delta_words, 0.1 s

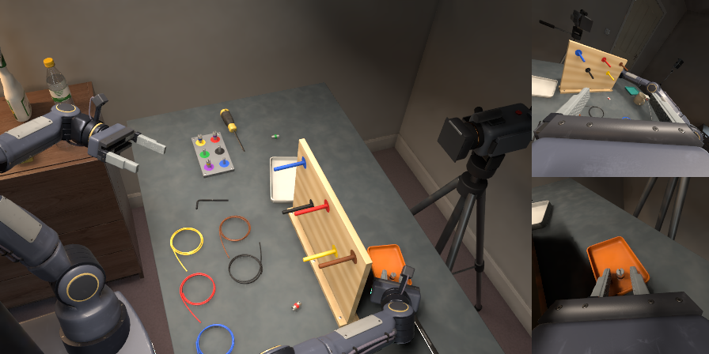R 349 1101 637, 21 54 81, 97 0 -25, 34. L -259 795 766, 91 12 -39, -32 -39 -86, 110. Base. Camera 1123, 1 75 67, 100 -2 0

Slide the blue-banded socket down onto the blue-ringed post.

R right 1 up 24 near 4 open 40 L right 3 down 10 away 18 ccw 1 tipleft 2 close 40 B500500500
